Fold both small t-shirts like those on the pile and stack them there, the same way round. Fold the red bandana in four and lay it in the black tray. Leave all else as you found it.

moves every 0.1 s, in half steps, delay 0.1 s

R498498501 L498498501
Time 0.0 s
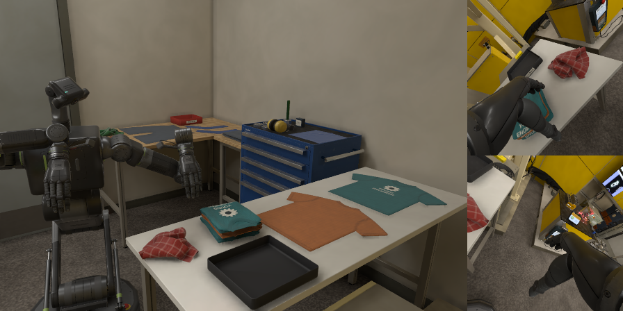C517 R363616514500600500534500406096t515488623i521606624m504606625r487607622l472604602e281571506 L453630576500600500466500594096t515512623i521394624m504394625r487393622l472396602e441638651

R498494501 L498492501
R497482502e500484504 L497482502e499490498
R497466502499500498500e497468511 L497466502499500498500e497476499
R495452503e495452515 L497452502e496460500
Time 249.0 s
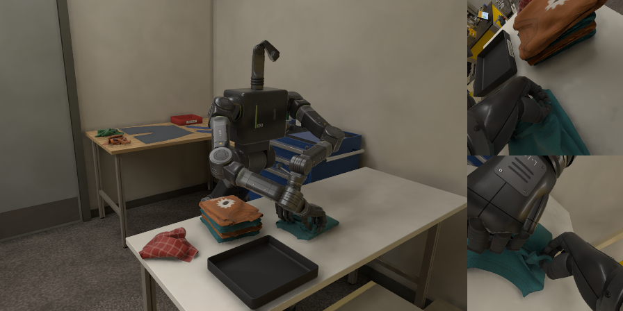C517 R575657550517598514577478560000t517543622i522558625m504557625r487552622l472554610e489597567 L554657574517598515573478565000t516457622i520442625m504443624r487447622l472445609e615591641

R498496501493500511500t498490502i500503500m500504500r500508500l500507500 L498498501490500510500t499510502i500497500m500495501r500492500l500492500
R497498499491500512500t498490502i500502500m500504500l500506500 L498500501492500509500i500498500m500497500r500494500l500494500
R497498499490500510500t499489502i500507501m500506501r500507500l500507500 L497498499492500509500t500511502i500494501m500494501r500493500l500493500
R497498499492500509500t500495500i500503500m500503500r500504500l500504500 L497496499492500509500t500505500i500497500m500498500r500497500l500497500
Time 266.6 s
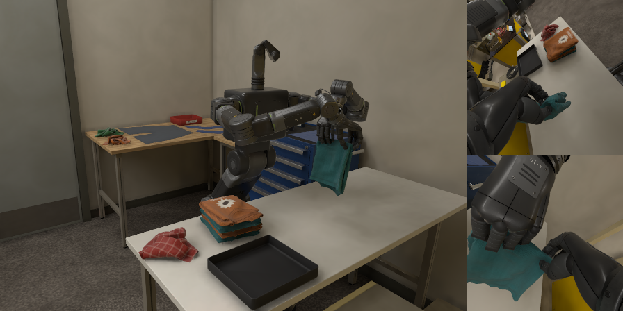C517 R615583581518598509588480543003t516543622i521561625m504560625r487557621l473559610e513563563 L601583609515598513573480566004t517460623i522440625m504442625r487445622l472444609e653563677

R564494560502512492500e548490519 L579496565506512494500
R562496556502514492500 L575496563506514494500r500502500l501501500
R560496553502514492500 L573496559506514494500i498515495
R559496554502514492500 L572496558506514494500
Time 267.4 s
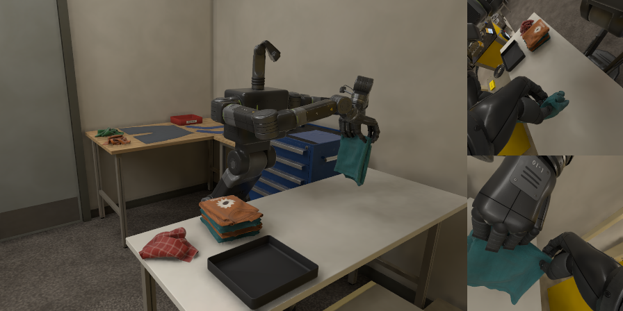C517 R641582604529595508592470526003t516543622i521561625m504561625r487557621l473559610e532559572 L632582634525596515582471550004t517460623i520440626m503443624r487446622l473445609e658563703

R546496545500514493500 L560496549505512493500
R544500544501512495500 L556498546503512494500
R542496541500512493500e541480534 L553496544503512494500r501502500l500501500
R538498538500512493500e535468533 L550498543504512495500
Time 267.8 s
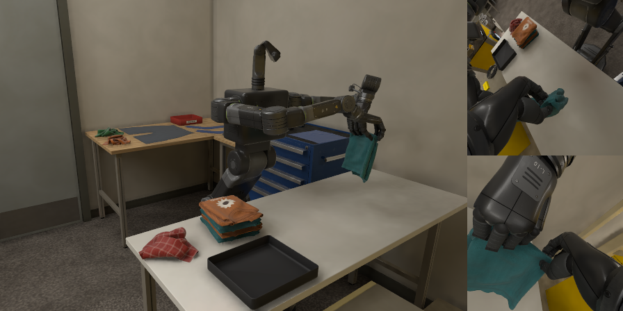C517 R651582613533594507593466517003t516543622i521561625m504561625r487557621l473559610e540557579 L645582643531594515584466542004t517461623i521441626m504443625r487446622l473445609e658562712

R534496536500512493500 L545496539504512495500e497484534
R527498531501510495500 L540498533502510496500r500501499e497488534
R515498519 L523496519
L505498509
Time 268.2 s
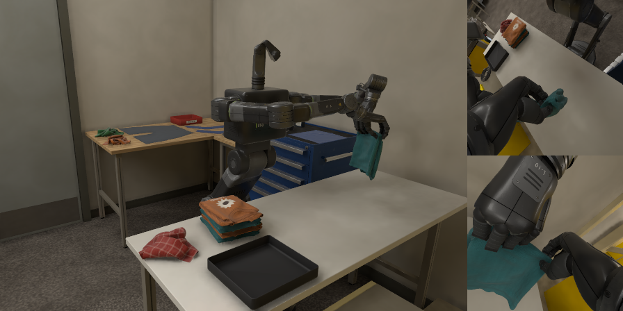C517 R658582620537593505592463510003t516543622i521561625m504561625r487557621l473559610e545554584 L655582650534593514586463535004t518461623i521441626m504443625r488447622l473446609e657560717

Ri499487496 L496496500501500497500
hold
hold
Rl500499500
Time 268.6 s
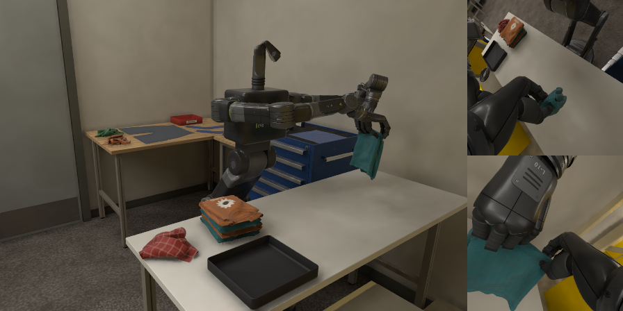C517 R658582620537593504592462510003t515543622i521561625m504561625r487557621l473559610e545554584 L655582651535593514586462535004t518461623i521441626m504443625r487447622l473446609e657560717

Rr500499500
R496498500 L496498500
R493498500
hold
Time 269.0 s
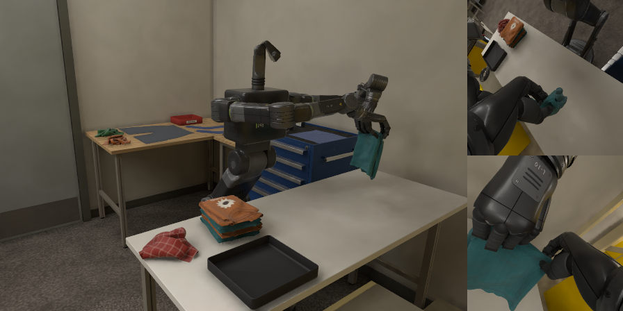C517 R658582620537593504592462510003t515543622i521561625m504561625r487557622l473558610e545554584 L655582651535593514586462535004t518461623i521441626m504443625r487447622l473446609e657560717

hold
hold
hold
hold
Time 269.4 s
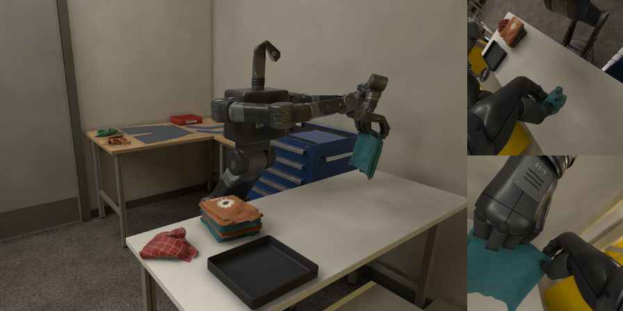C517 R658582620537593504592462510003t515543622i521561625m504561625r487557622l473558610e545554583 L655582651535593514586462535004t518461623i521441626m504443625r487447622l473446609e657560717

hold
B500499496
B501498488
B501497479
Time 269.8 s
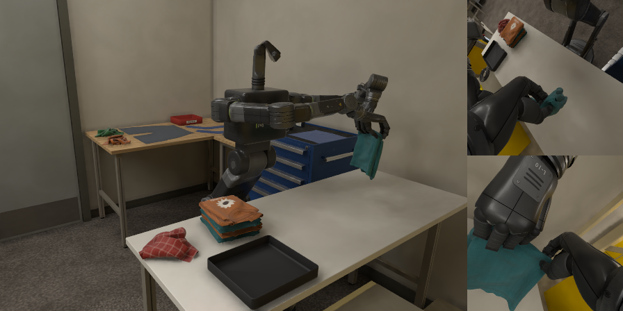C517 R658582619537593504592462509003t515543622i521561625m504561625r487557622l473558610e544554583 L655582650535593514586462534004t518461623i521441626m504443625r487447622l473446609e658560715

R495496496 B501496471
B501494462
B502492454
L496498500500500500500 B502491447
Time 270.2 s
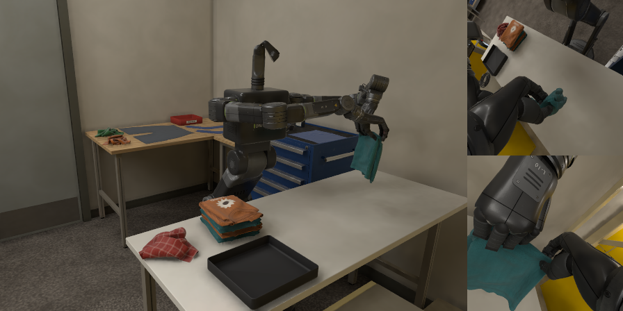C517 R650582605538593501593462501003t515543622i521561625m504561625r487557622l473558610e532554580 L650582636536593511589462526004t518461623i521441626m504443625r487447622l473446609e659560699

L496498500 B502490441
B502490435
B502489429
B502488425
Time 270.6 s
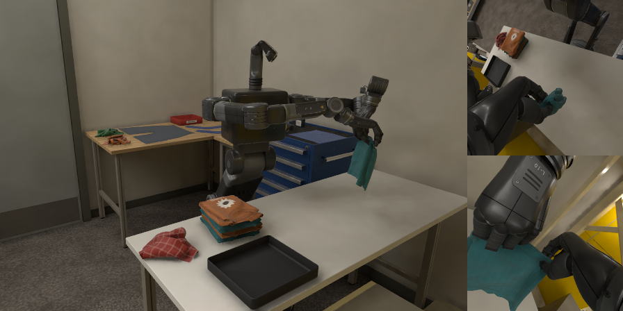C517 R633582581537593494591462484003t515543622i521561625m504561625r487557622l473558610e511554578 L638582612537593504592462510004t518460623i521441626m504443625r487447622l473446609e659560672

B502487421
B503487418
B503486417
B503486415
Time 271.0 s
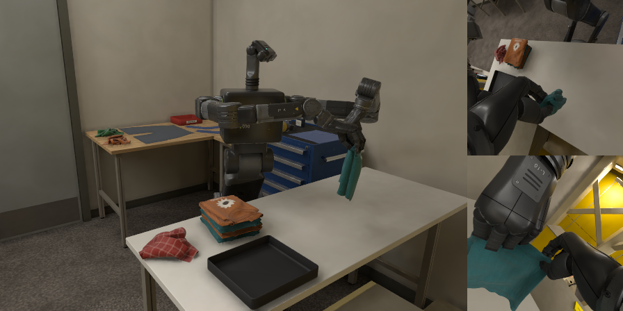C517 R604582556535593485585462463003t515543622i521561625m504561625r487557622l473558610e484554581 L616582585537593495592462488003t519460623i521441626m504443625r487447622l473446609e650560637

B502486414
B502487414
B502487418
B503487421
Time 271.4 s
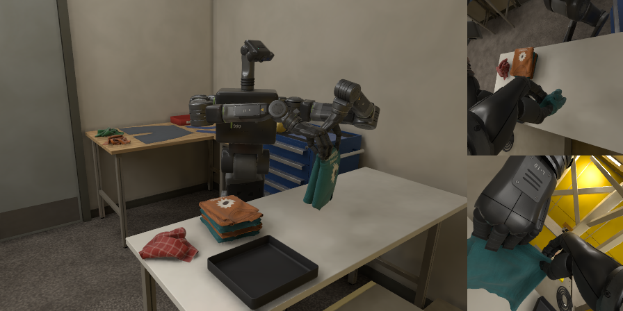C517 R572582539531593478575462445003t515543622i521561625m504561625r487557622l473558610e464554588 L591582564535593487587462468003t519460623i521441626m504443625r487447622l473446609e637560612

B503487423
B502488428
B502489433
B502490439
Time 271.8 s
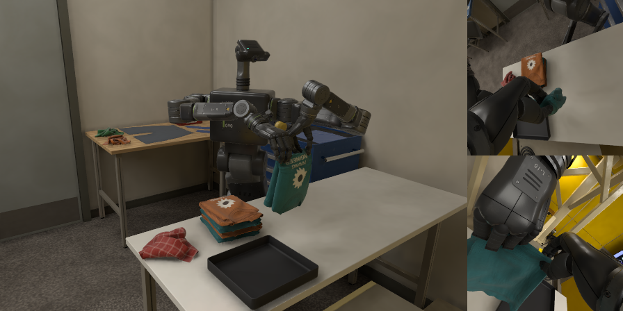C517 R533582528524593471559462429003t515543622i521561625m504561625r487557622l473558610e438554604 L557582548531593479576462448003t520460623i521441626m504443625r487447622l473446609e612560581

B502491445
B501493452
B501494460
B501495468
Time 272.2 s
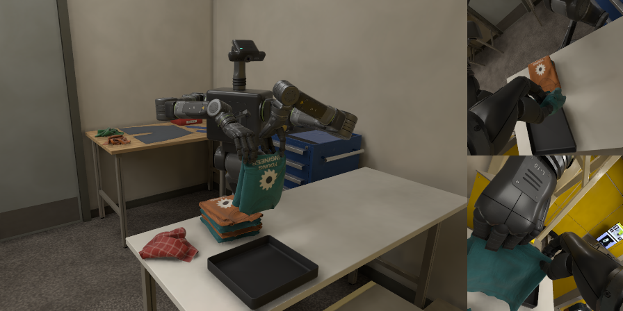C517 R508582527520593468547462420003t515543622i521561625m504561625r487557622l473558610e427554616 L535582543528593474568462437003t520460623i521441626m504443625r487447622l473446609e595560567

B501496477
B501498486
B501499493
hold
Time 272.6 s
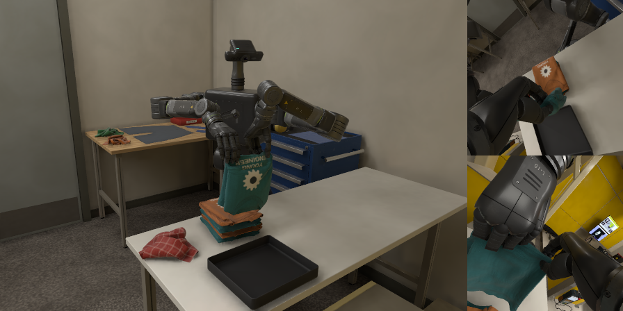C517 R498582527518593467542462418003t515543622i521561625m504561625r487557622l473558610e423554620 L525582542526593473563462433003t520460623i521441626m504443625r487447622l473446609e589560563

hold
hold
L499496505
hold
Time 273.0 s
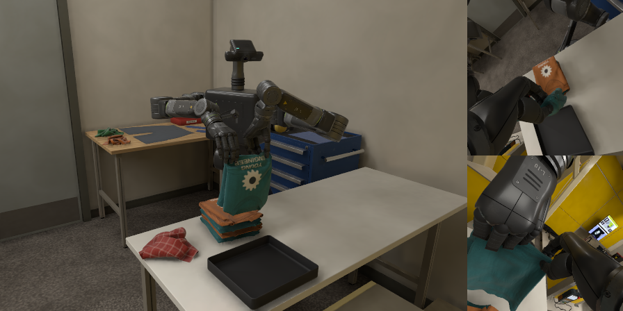C517 R498582527518593467542462418003t515543622i521561625m504561625r487557622l473558610e423554620 L526582541526593473564462433003t520460623i521441626m504443625r487447622l473446609e589560563

hold
hold
hold
hold
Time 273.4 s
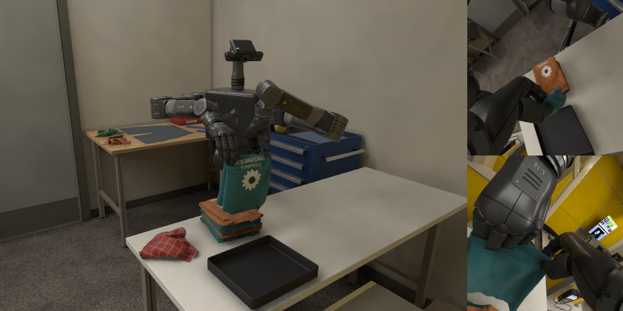C517 R498582527518593467542462418003t515543622i521561625m504561625r487557622l473558610e423554620 L525582542526593473563462432003t520460623i521441626m504443625r487447622l473446609e589560563

hold
hold
hold
hold
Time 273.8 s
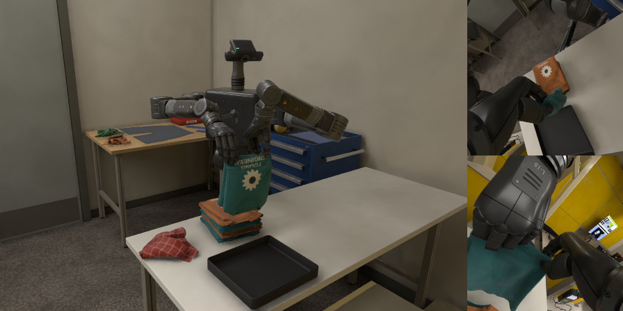C517 R498582527518593467542462418003t515543622i521561625m504561625r487557622l473558610e423554620 L525582542526593473563462433003t520460623i521441626m504443625r487447622l473446609e589560563

hold
hold
hold
hold
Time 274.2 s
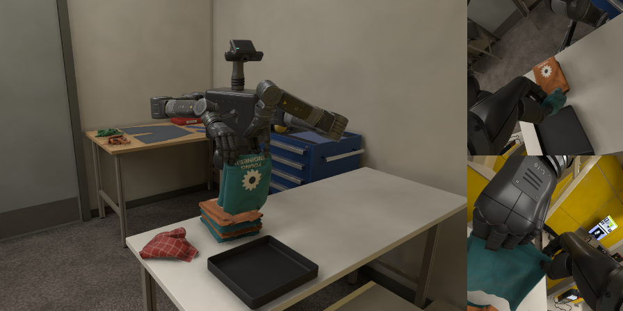C517 R498582527518593467542462418003t515543622i521561625m504561625r487557622l473558610e423554620 L525582542526593473563462433003t520460623i521441626m504443625r487447622l473446609e589560563

R505504501 L504504502
R511510498498498501500 L507510500499498498500
R515518498497496499500 L512516500499496498500
R514518496t503518492 L513518499497496499500
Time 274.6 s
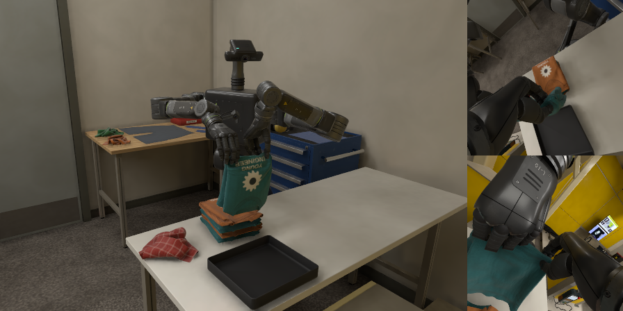C517 R499584527518593466543462418003t515543622i521561625m504561625r487557622l473558610e425555619 L526584541527592473564462433003t520460623i521441626m504443625r487447622l473446609e590560564

R512520497497498499500 L512520500497496499500
R511522498497496499500 L512522500
R509524499 L510524501498498497500
R507526500496498498500 L508526502
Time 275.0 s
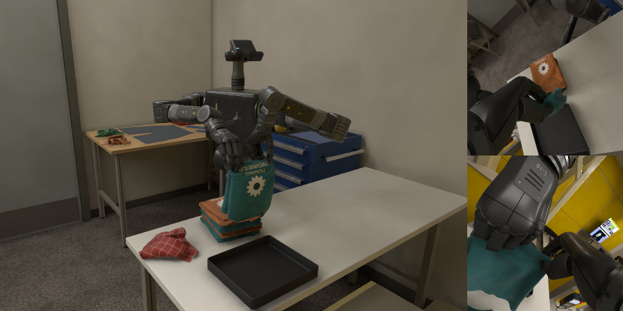C517 R502589526519592466545461420003t515543622i521561625m504561625r487557622l473558610e426559618 L529588541528592472565461435003t520460623i521441626m504443625r487447622l473446609e593562566

R505528501 L504530502
R501532502 L502532503497500499500
R499532503497500499500 L502532503496498498500
R500534504 L500532504
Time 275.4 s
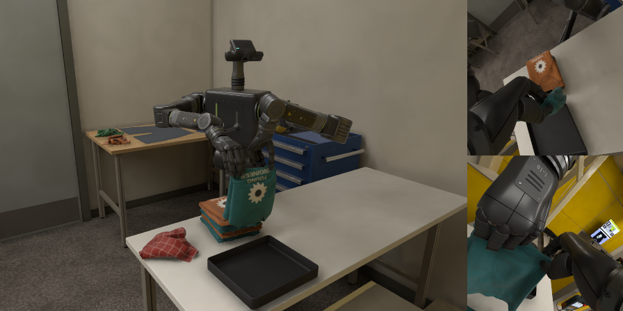C517 R503595525520591464545459421003t515543622i521561625m504561625r487557622l473558610e427564618 L530595540529591471565459436003t520460623i521441626m504443625r487447622l473446609e595563567

R498534508 L498534508499500498500
R494532513 L494534513
R489522520e485510506 L490522519
R484510528499500498500 L485510527
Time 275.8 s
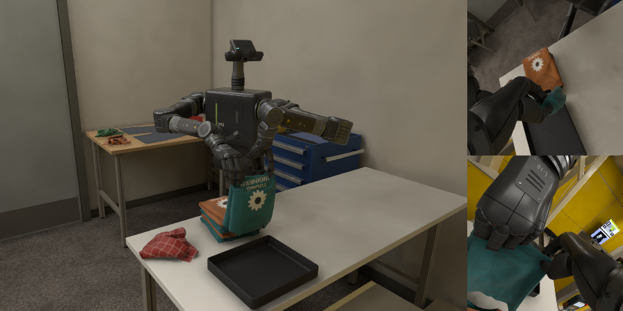C517 R503602526521591464545458421003t515543622i521561625m504561625r487557622l473558610e425568619 L529602542530591471565458436003t520460623i521441626m504443625r487447622l473446609e595565568

R479500535 L480500534
R476498539 L477498541
R476498539 L476498542
R476500539 L476500539
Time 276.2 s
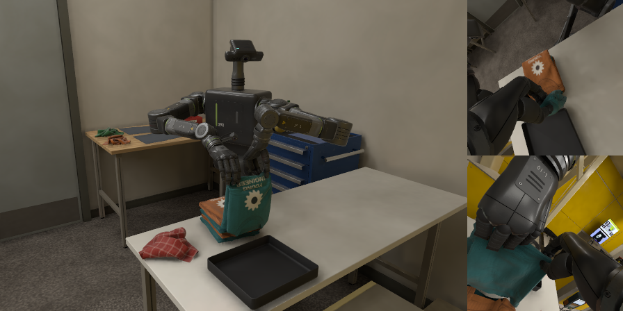C517 R498603533521590463544457421003t515543622i521561625m504561625r487557622l473558610e417570623 L526603548530591470565458437003t520460623i521441626m504443625r487447622l473446609e594565567

R478502538 L478502538
R478502538 L480502537
R480504537 L480504537
R480506537 L480506537499500498500
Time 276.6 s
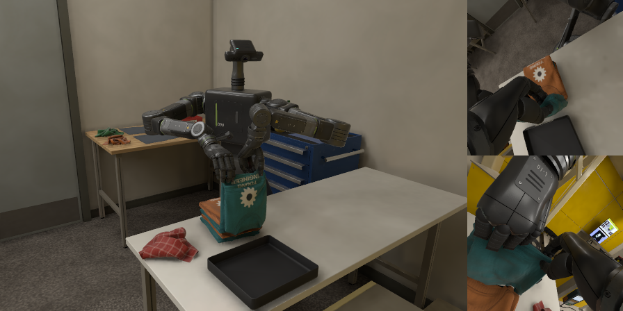C517 R494604540521590463545457421003t515543622i521561625m504561625r487557622l473558610e411572627 L521604555530591470565458437003t520460623i521441626m504443625r487447622l473446609e592566566

R479508535497500499500 L480508537e492498493
R479508535 L480508534
R480508534 L480508534499500498500
R482510533e479506519 L482510533
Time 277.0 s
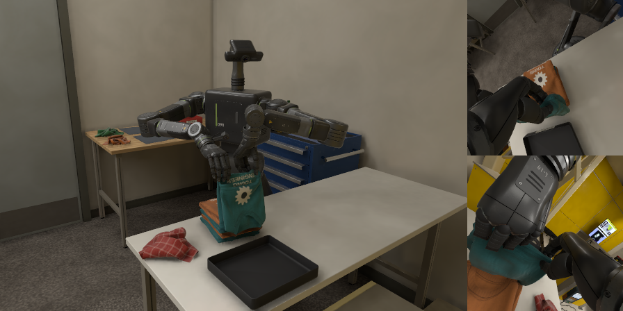C517 R490606546521590462544456422003t515543622i521561625m504561625r487557622l473558610e405576632 L517606562531590470564457437003t520460623i521441626m504443625r487447622l473446609e589566564

R483512531 L483510531
R485512530499500498500 L485512530
R484512528 L485512530498500501500
R484512528 L486512529497500499500
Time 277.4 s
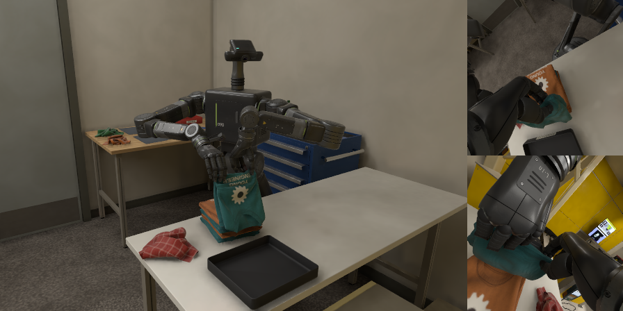C517 R487608552522590461544456422003t515543622i521561625m504561625r487557622l473558610e401579636 L514608567532590469564456437003t520460623i521441626m504443625r487447622l473446609e587568563

R485512527 L485512527
R486512524 L486514524
R490512522 L488514523
R489512520497500499500 L490512522
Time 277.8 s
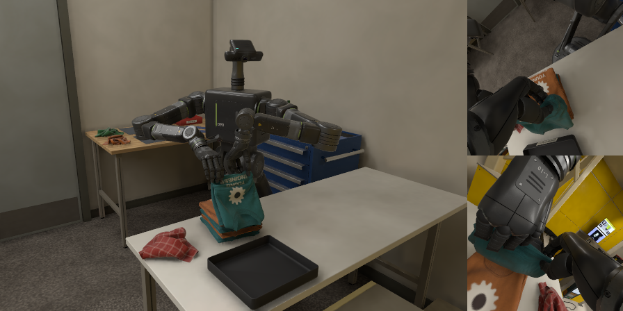C517 R484611557522589461544455422003t515543622i521561625m504561625r487557622l473558610e398581640 L511611572532589468564455437003t520460623i521441626m504443625r487447622l473446609e583570561

R490512519 L490510519
R490510519 L492510518
R494506513 L495506512
hold
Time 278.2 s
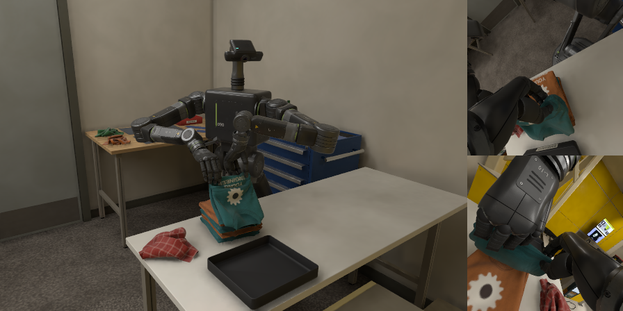C517 R483614560523589460544454423003t515543622i521561625m504561625r487557622l473558610e396584644 L510614575532589469564455437003t520460623i521441626m504443625r487447622l473446609e582571561

hold
hold
hold
L499498503499500498500
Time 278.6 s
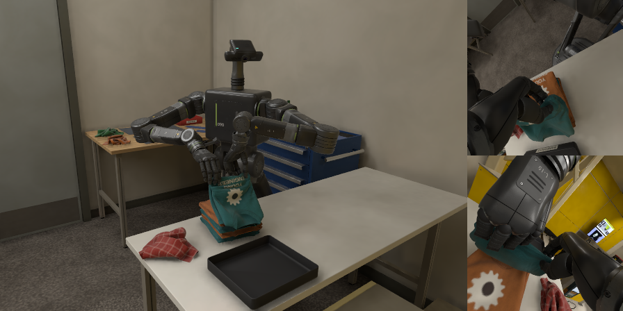C517 R483614560523589460544454423003t515543622i521561625m504561625r487557622l473558610e396584644 L510614575532589469564455437003t520460623i521441626m504443625r487447622l473446609e582571561

hold
R497496502
hold
hold
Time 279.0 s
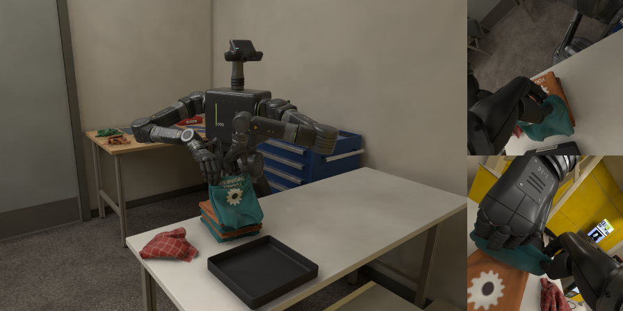C517 R482614560523589460544454423003t515543622i521561625m504561625r487557622l473558610e396584644 L510614575532589468563455437003t520460623i521441626m504443625r487447622l473446609e581571561

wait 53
R496504509 L496502509
R491508517 L491508517
R487514521 L488514523
R485516522 L488518523
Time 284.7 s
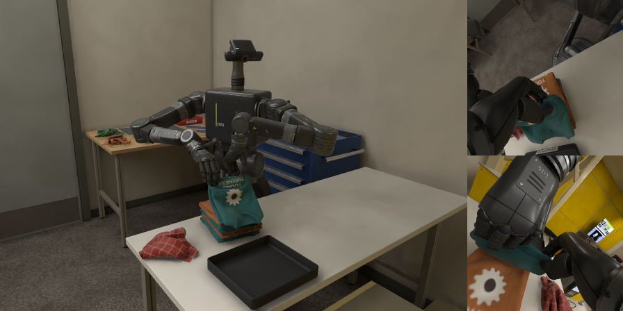C517 R481615562522589460544454423003t515543622i521561625m504561625r487557622l473558610e395585645 L508615577532589468563455437003t520460623i521441626m504443625r487447622l473446609e580572560

R488520523 L488520523
R486522524499500498500 L487522526499500498500
R487524526 L487524526
R485526527497500499500e489520529 L487526526497500499500
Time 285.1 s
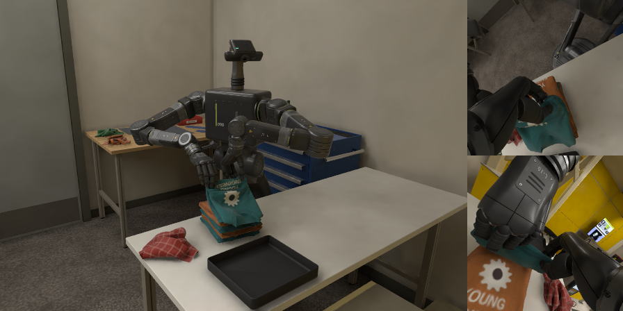C517 R479620566523589460544454423003t515543622i521561625m504561625r487557622l473558610e393590651 L506621582533589468563454438003t520460623i521441626m504443625r487447622l473446609e576575559

R486528524e491518528 L486528524
R486530524e494520526 L486530524499500498500
R488530523499500498500e494524529 L488530523499500498500
R487532521e495526531 L490532522
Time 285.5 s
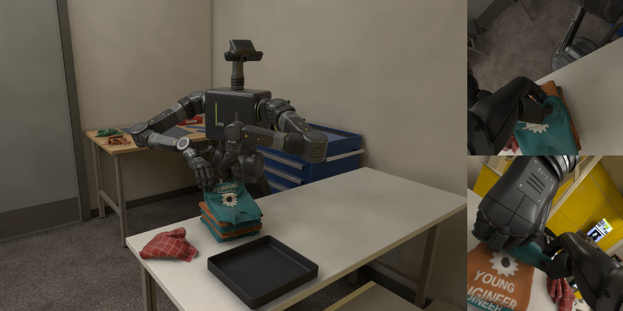C517 R476627571523588459544453423003t515543622i521561625m504561625r487557622l473558610e391594657 L503627586534588467563453438003t520460623i521441626m504443625r487447622l473446609e571579559

R488530519e498524529 L490530519499500498500
R489530518497500499500e499522526 L490530519
R491530517 L491528517497500499500
R493528516497500499500 L493526516497500499500
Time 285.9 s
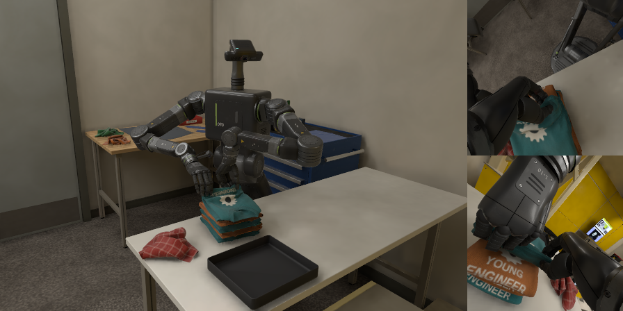C517 R474633574524587458543451424003t515543622i521561625m504561625r487557622l473558610e390599662 L501633589535587466562452439003t520460623i521441626m504443625r487447622l473446609e568583559

R494524513 L495522512
R494520510497500499500 L497520511499500498500
R496510505 L497512506
R499504503499500498500 L498504504499500498500
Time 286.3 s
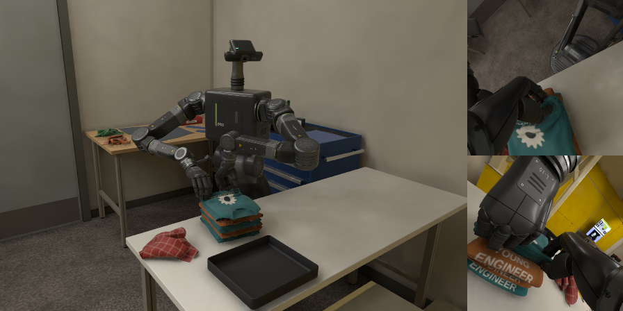C517 R473637576524587457543450425003t515543622i521561625m504561625r487557622l473558610e391602666 L500637591535587465562450439003t520460623i521441626m504443625r487447622l473446609e566586559

hold
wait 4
R500498500 L500500500
hold
R500498500
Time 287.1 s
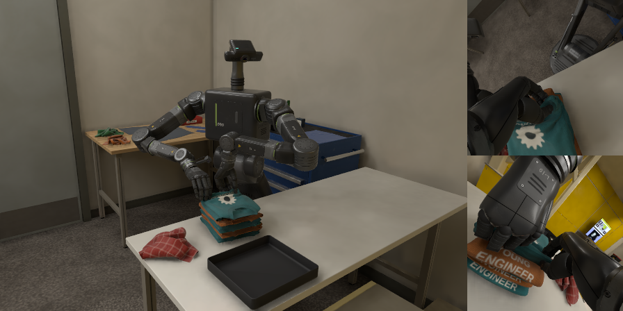C517 R473638575525587457543450425003t515543622i521561625m504561625r487557622l473558610e391602666 L500638590536587465562450439003t520460623i521441626m504443625r487447622l473446609e566586559

L501498502
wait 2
R501496502504502502500 L501498502502500503500t498480492i499514495
R500496500507502505500 L501498502506500506500t497491497i500508497m500502499r500497500l499496500
R500496500510500506500t502512496i500490497m500495499l500501500 L499498503508500509500t496502500i500502499m500498500r500494500l500494500
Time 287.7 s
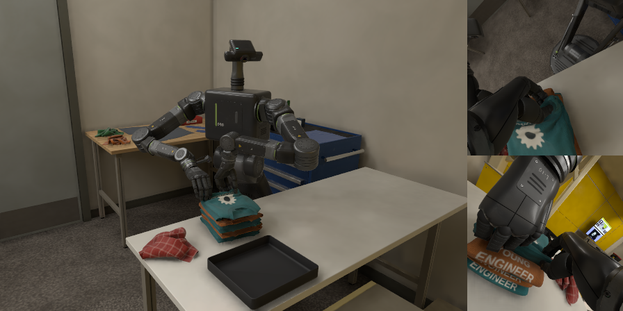C517 R473637575523588458543452423003t515543622i521561625m504561625r487557622l473558610e391601664 L500637591534588466563452438003t520460623i520440626m504443625r487446622l473445609e568586559

R499498503510500506500t501498500i500497499m500499500r500503500l500505500 L498500504508500509500t495506501i501500500m500497501r500493500l500493500
R498498504510500506500t500490502i500501500m500502500r501506500l500506500 L496500505509500508500t495510501i500497500m500494501r500492500l500493500
R499500505510500506500t500490502m500501500r501505500 L496500505509500508500t497507501i500498500m500497500r500496500l500496500
R497500506511500507500t500488501i500505500m499505500r500506500l500506500 L496498505508500509500t498509500i500494499m500494499r500495500l500494500
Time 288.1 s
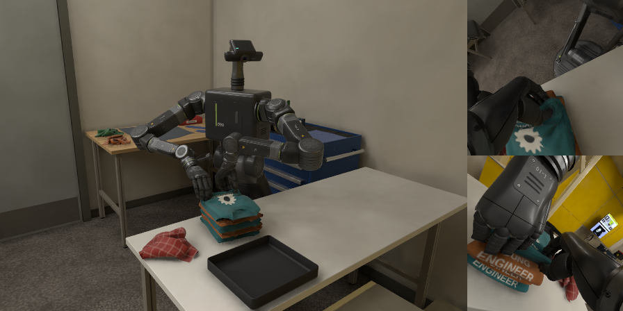C517 R473638576520592465545460420013t515534624i521561625m504562625r488562622l473563610e390596660 L499638591528592472565460436017t515469625i521438626m504437626r487437622l472437609e571586561

R497498506511500507500t500493501i500503500m499502500r500502500l500503500 L496498505508500509500t500502500i500498500m500499500r500499500l500498500
R498498508510500506500t500494500i500506500m500506500r500505500l500506500 L497498506509500508500t501504500i500495500m500495500r500494500l500494500
R498498508510500506500m500504500 L496500505508500507500
R494498510 L493500511505500504500
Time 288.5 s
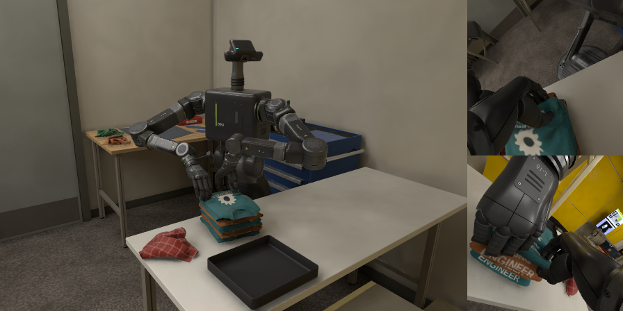C517 R472638577516595472546468417027t515526624i521567625m504568625r488568622l473570610e390592657 L499638592523595478567468434026t515474625i521433625m504433625r487432622l472431609e575586562

R491500517 L489500518r500499500
R487502521e487492517 L488500523
R487500526e486492520 L487500526
R485500527e486496524 L486500529
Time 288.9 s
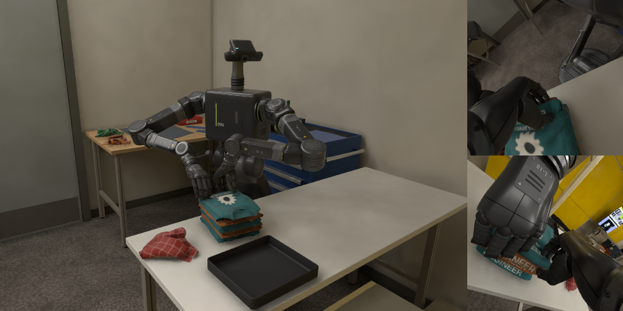C517 R470638581515595473547469417028t515525624i521568625m504569625r488568622l473571610e388590659 L496638596522595478568469433028t515475625i521432625m504432625r487431622l472430609e572587561

R483502531 L484502532
R482500533 L482502533
R484500532r500501500 L483500531501500502500i500499500l500499500
R487498526505500501500 L487498526502500503500
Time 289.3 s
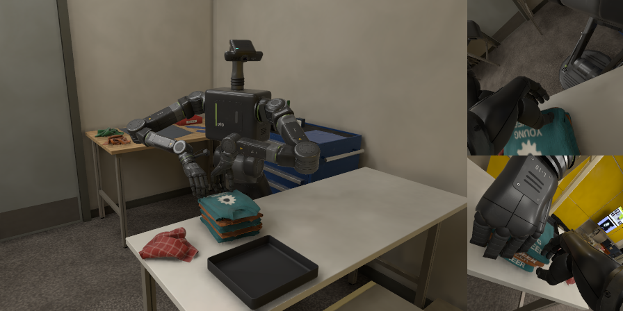C517 R467638587515595473547469417029t515525624i521569625m504569625r488569622l473571610e385590666 L493639602522595478568469433028t515475625i521432625m504432625r487431622l472429609e566590561

R492494518508500502500t500499500i500501500m500501500l500501500 L492494518506500506500i500499500m500499500r500499500
R496488509510500506500 L495488512507500508500
R498482508510500506500r500501500l500501500 L498482508508500509500t500501500i500499500m500499500l500499500
R499474505510498506500 L499476505508500509500
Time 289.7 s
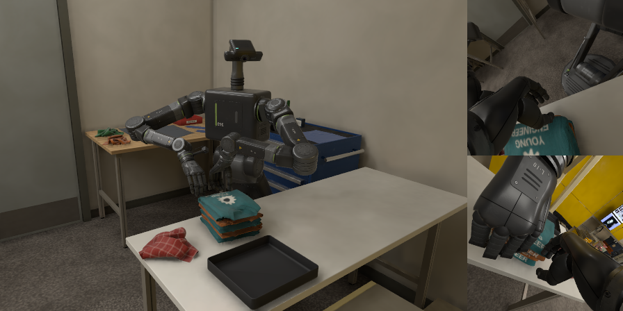C517 R466637589512597479547475415030t515524624i521569625m504569625r488570622l472571610e383586665 L492637605517597482569475432029t515475625i521431625m504431625r487430622l472429609e567591561

R499470505510500506500t500499500l500501500 L499472505509500508500m500499500r500499500
R498468504508500507500 L500468504508500507500
R499468503507500505500i500501500m500501500r500501500 L500468504507500508500t500501500l500499500
R501470502507500505500 L499470503506500506500
